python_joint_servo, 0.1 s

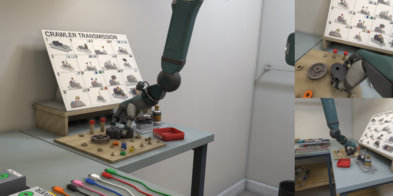R joints -1 70 100 -35 42, 646 45 36, 24 41 -88, 86 -52 0, 38, tips 15 11 124, 15 83 125, 6 43 74. Torso joints 852. Base. Camera 125 1036 336, 39 -91 -17, -92 -40 5
arm.servo_j([-0.018, 1.225, 1.738, -0.612, 0.732])
arm.gripper.move(0.038)
arm.move_thumb(0.015, 0.011, 0.124)
arm.move_index(0.015, 0.083, 0.125)
arm.move_middle(0.006, 0.043, 0.074)
torso.move(0.852)
base.move(0.000, 0.000, 0.000)

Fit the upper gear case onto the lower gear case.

arm.gripper.move(0.030)
arm.move_thumb(0.015, 0.015, 0.124)
arm.move_index(0.015, 0.078, 0.125)
arm.move_middle(0.007, 0.043, 0.073)
